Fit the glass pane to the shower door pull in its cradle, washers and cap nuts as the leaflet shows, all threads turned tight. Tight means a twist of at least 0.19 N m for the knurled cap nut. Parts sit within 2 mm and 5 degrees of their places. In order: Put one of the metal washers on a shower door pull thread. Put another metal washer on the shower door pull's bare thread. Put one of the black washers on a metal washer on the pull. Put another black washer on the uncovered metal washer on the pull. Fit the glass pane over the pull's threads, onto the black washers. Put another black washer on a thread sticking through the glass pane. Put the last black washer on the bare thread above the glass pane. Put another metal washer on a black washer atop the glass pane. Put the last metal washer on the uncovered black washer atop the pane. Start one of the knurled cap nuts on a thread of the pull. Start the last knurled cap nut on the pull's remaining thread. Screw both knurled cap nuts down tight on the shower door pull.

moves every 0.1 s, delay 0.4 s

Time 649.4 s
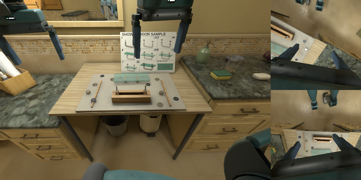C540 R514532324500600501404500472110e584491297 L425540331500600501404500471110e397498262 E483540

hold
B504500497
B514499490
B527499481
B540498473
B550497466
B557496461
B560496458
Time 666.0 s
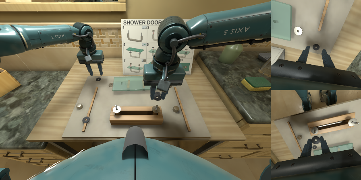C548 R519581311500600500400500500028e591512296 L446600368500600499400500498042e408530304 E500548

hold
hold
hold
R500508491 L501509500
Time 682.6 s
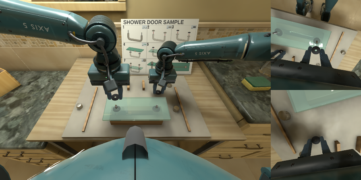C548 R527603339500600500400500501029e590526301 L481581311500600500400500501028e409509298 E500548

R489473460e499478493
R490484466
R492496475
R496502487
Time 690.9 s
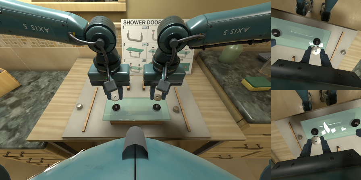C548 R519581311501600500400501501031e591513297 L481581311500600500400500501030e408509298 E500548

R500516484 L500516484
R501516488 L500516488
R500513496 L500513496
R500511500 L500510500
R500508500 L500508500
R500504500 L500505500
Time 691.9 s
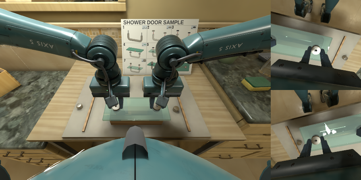C548 R519589307501600500400501500031e591516298 L481589306501600500400501501030e409513300 E500548

hold
hold
R500498500500501500500 L500498500
R503491501500504500500 L498488500
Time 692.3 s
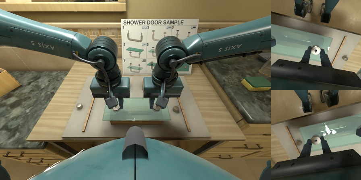C548 R519589307501600500400501500035e591517298 L481589307500600500400500501034e409513300 E500548

R507485503500507500500 L493478502
R512487505500512500500 L478480506e478493484
R517492506500516500500 L463489511e467500479
R518497507500517500500 L455504513e463510478
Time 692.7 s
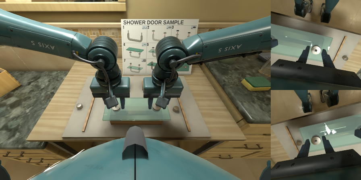C548 R519589307501600500400501501042e591517298 L481589307500600500400500501041e409513300 E500548

R518500507500518500500 L455516513e465516479
R518502507500518500500 L455522512e469518479
R517502506500517500500 L455522513
R517503506500518500500 L455522513
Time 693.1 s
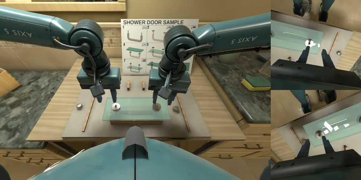C548 R525584309500600500402500521042e598515293 L469582310501600500400501501041e395512291 E500548

R516505506500518499500 L457521513
R515506506500517499500e508500493 L465517511
R514507506500517500500e508500493 L474513507
R513508505500518500500 L486507504
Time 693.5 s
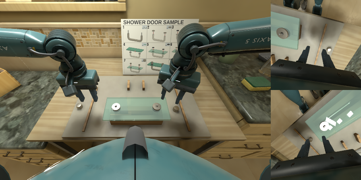C548 R532584311500600500410500544042e603515290 L452590316501600500400501501041e385518284 E500548

R512509504500518500500 L496503501
R510511504500517500500
R508512503500517500500
R506513502500518500500
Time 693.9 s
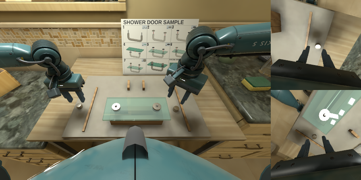C548 R539587314500600500425500566042e607516287 L436598320501600500400501501041e377525276 E500548

R505514502500517500500
R503513501500514500500
R501510501500510500500
R500507500500505500500
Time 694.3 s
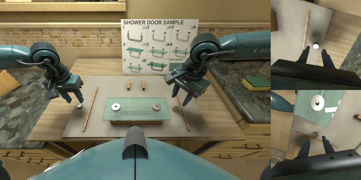C548 R543592316500600500446500584042e609519285 L435598321500600500400500501041e377525276 E500548

hold
R500501500
hold
hold
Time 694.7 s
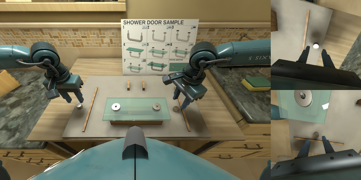C548 R545597316500600500465500594042e610521285 L435598321500600500400500501041e377525276 E500548

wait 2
R500510500 L499511501
R500520500501500499500e497505505 L499520501
R500524500e496506506 L500524501
R500522500500500500500e496509506 L500522500
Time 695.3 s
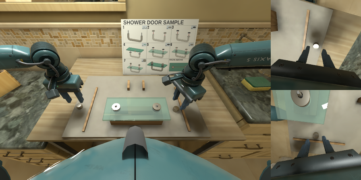C548 R545598316500600500466500594042e610522286 L435598321500600500400500501041e377525276 E500548

R500515500e497506504 L500515499
R500507500 L500507500
R500502500
hold
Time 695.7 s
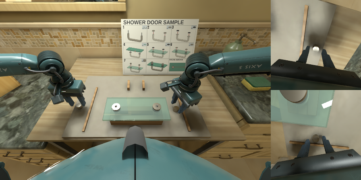C548 R545606316501600500466500594042e609524287 L435607321500600500400500501041e378528277 E500548

hold
R500500500500500500475 L500500500500500500475
hold
hold
hold
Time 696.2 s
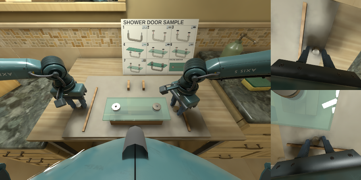C548 R545609316501600500466500594042e608525289 L435610321500600500400500501041e378529278 E500548

hold
hold
R500494500500498500500 L503493500
R500483500500494500500 L507482499
